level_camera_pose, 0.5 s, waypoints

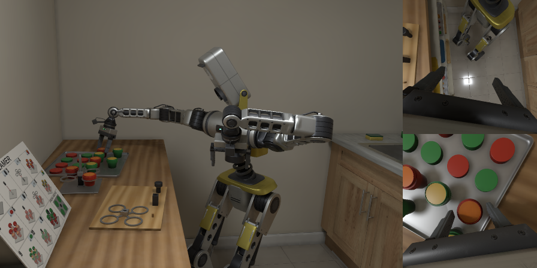R -516 558 1807, -24 94 -24, -69 0 72, 74. L 120 402 1185, 6 91 42, 99 0 -14, 110. Base. Camera 607, 1 24 97, 100 -4 0
R371639702476594476431500572074 L530601546506591542599500486110 B500500500

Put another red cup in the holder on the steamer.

R371640702476594476431500572058
